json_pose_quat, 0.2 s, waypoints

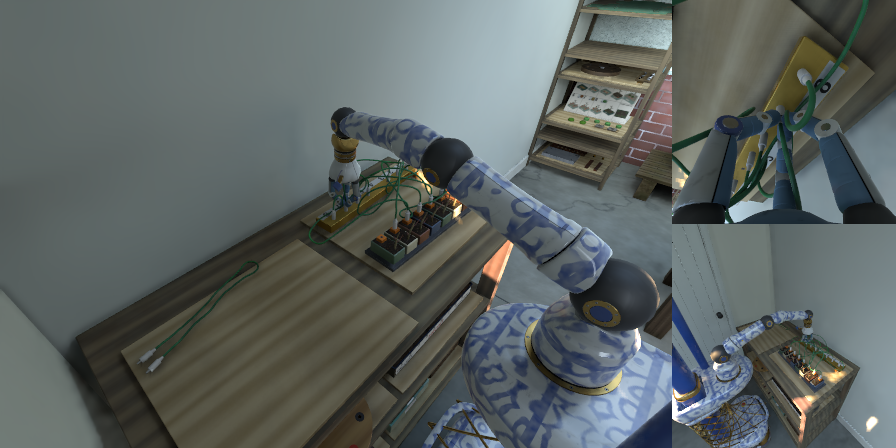R 710 -78 912, 4 -1 -100, 100 1 4, 0, tips 0 -13 145, 5 3 145, -4 4 145. Base. Camera 101 562 1537, 55 -55 -63, -72 -69 -3
{"arm": {"position": [0.710, -0.078, 0.912], "rotation": [0.020, 0.705, 0.709, 0.011], "gripper": 0.000, "thumb": [0.000, -0.013, 0.145], "index": [0.005, 0.003, 0.145], "middle": [-0.004, 0.004, 0.145]}, "base": [0.000, 0.000, 0.000]}

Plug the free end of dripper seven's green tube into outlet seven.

{"arm": {"position": [0.710, -0.079, 0.899], "rotation": [0.017, 0.705, 0.708, 0.008], "thumb": [0.000, -0.006, 0.142], "index": [-0.006, -0.004, 0.139], "middle": [0.006, -0.004, 0.139]}}
